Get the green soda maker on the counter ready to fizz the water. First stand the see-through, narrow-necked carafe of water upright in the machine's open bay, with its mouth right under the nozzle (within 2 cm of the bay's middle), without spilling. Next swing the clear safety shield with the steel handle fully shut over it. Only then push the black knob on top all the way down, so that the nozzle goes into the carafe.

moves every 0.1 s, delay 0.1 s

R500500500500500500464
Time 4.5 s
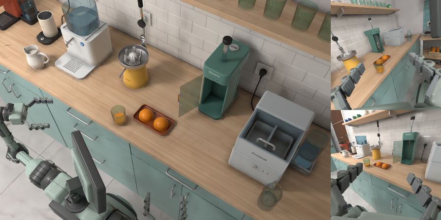C555 R505800367499507600597525499116e528877303 L384795458600507507507501400116e321876454

R507504498500502498500
R518511494501505495500
R530517491502509492500
R540522489502512490500
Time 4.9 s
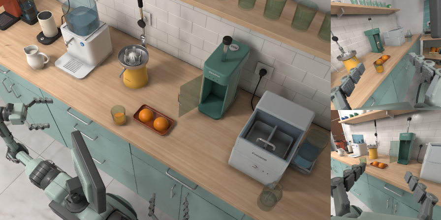C555 R512804364507505600598518492093e525884306 L384795458600507507507501400116e321876454

R545523488502514490500
R547522488502514490500e477530518
R549520490501515491500e470527507
R550518491501516492500e472523506
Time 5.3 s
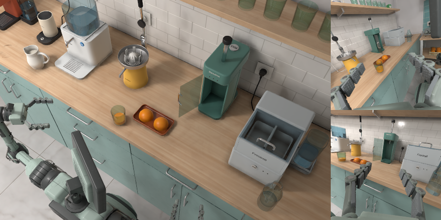C555 R532814359528499596596504472080e514898314 L384795458600507507507501400116e321876454

R551515493501516493500
R553512496502517495500
R553507498501517496500
R553502500500517498500
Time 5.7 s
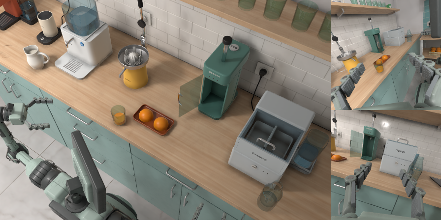C555 R555819357549494587587497451080e508904320 L384795458600507507507501400116e321876454

R553497504500517500500
R552493507499517501500
R550488510498516503500
R548482513498515505500
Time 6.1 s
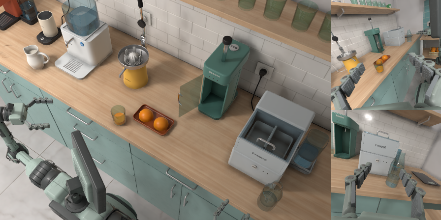C555 R578816359568497573573497432080e514900318 L384795458600507507507501400116e321876454

R543478516497514507500
R538477517496512507500
R530478515496510506500
R523481513496508506500
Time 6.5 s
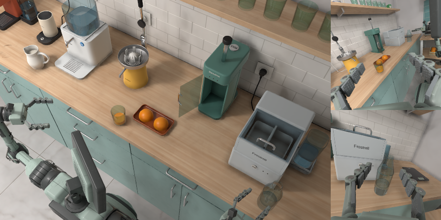C555 R595808366579509560560500420080e528883311 L384795458600507507507501400116e321876454

R513487508497505504500
R505494503
hold
hold
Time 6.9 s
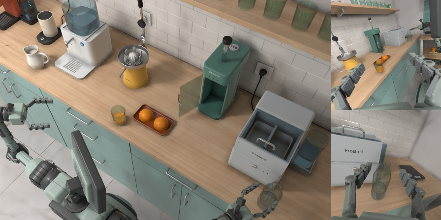C555 R599804368581514556557500418080e532876309 L384795458600507507507501400116e321876454

R501499501501500499496
R505502504
R510505507501500499492
R516505511501500498500
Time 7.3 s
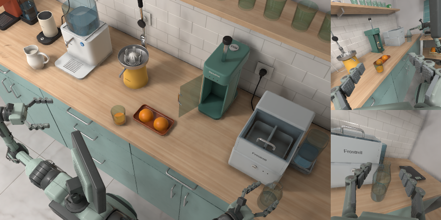C555 R601805369582512556557500418072e532877309 L384795458600507507507501400116e321876454

R519503514501501498492
R519501514
R517501513501500500493
R514502510
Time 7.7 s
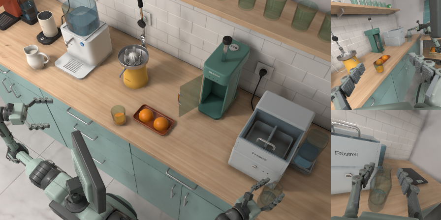C555 R609806375582511556556500417060e534875310 L384795458600507507507501400116e321876454

R511501508
R506500504500500499500
hold
hold
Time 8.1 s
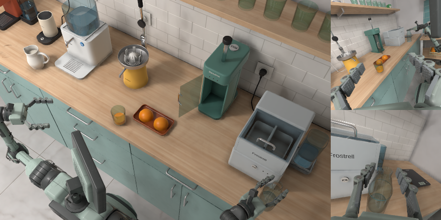C555 R612807377582510556556500417060e534874310 L384795458600507507507501400116e321876454

R500500500500500500460
R500500500500500500460
R500500500500500500460
R500499500500500500460
R500500501500500500460
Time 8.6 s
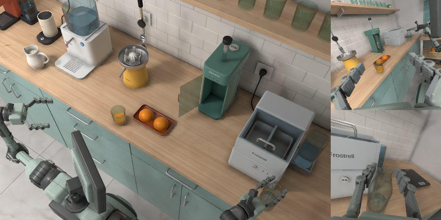C555 R612807377582510556556500417043e534874310 L384795458600507507507501400116e321876454

R500500500500500500461
R500500500
hold
hold
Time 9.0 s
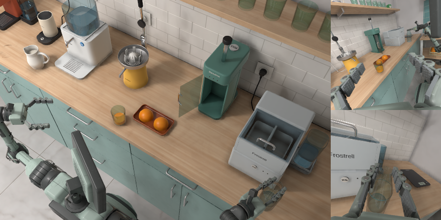C555 R612806377582510556556500417038e534874310 L384795458600507507507501400116e321876454

hold
R496495503500499500500
R490489508500497501500
R479486515501495500500
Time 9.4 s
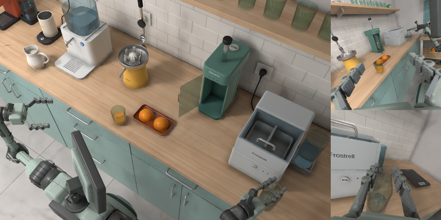C555 R612806378581511557557500418038e535872310 L384795458600507507507501400116e321876454

R470486522501492499500
R464489527500490499500
R461492529500489499500
R460494531500490499500
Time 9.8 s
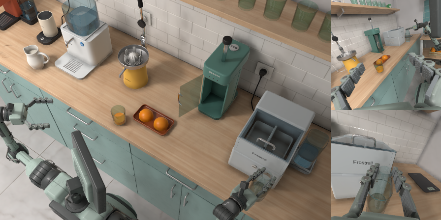C555 R598801388574511567567500426038e537869310 L384795458600507507507501400116e321876454

R460496532500490500500
R460497531500489500500
R460498530500489499500
R460498531501490499500
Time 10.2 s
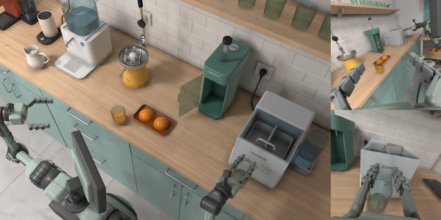C555 R581800403563511577578501437038e539865311 L384795458600507507507501400116e321876454

R460499531501491499500
R461500531500491500500
R461500531500491500500
R461500531500493499500e510482508
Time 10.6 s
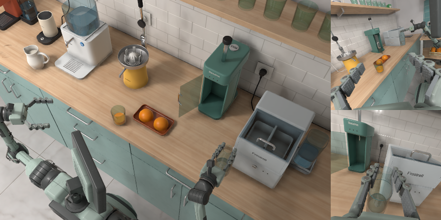C555 R564800417552510585585501448038e543858312 L384795458600507507507501400116e321876454

R462501532500495499500e511482518
R467503534500498500500e512488533
R473503536500502500500e512496553
R486502541500507500500
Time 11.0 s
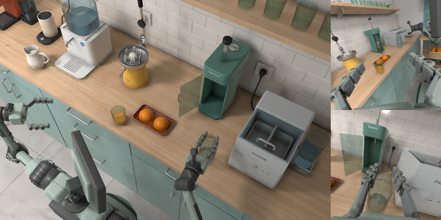C555 R550801432549511587587500451038e548853327 L384795458600507507507501400116e321876454

R500500546501509500500
R508498548501506500500
R510496548
R509494547
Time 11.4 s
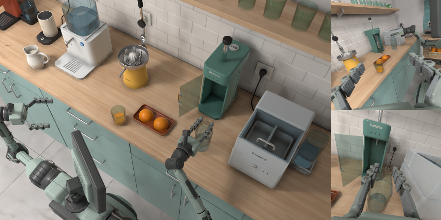C555 R550801452558510581581500442038e549854354 L384795458599507507507501400116e321876454

R507494547501497500500
R505494545501495500500
R503494541500494500500
R502494534500494500500
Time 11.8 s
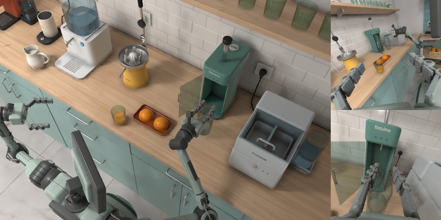C555 R553799473554510584584500446038e546853368 L384795458600507507507501400116e321876454

R502495526501495500500
R502497514
R501499504
hold
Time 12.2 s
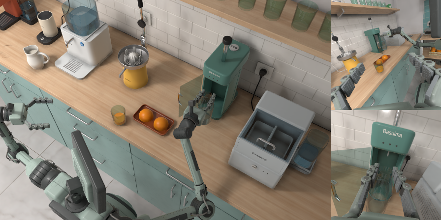C555 R554798482549510586587500450038e544852373 L384795459600507507507501400116e321876454

hold
hold
hold
hold
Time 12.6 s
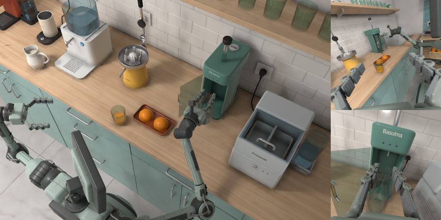C555 R554798482549510587587500451038e544852372 L384795458600507507507501400116e321876454

R501499499
hold
hold
hold
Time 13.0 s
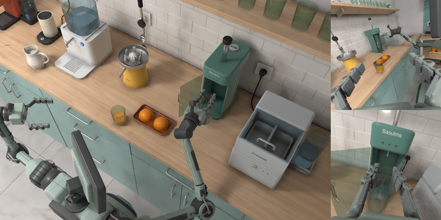C555 R554798482549510587587500451038e545852372 L384795458600507507507501400116e321876454

R504499508
R509500517
R514501525
R516501529
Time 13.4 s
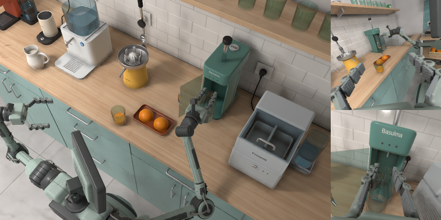C555 R557798487549510586587500450038e543851376 L384795458600507507507501400116e321876454

R517500530
R517500529
R516500528
R515500526
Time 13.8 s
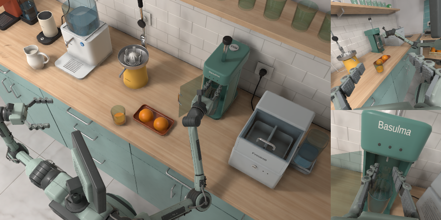C555 R566799500549510586587500450038e540848384 L384795458600507507507501400116e321876454

R511502520
R507502513
R504503507
R501504504
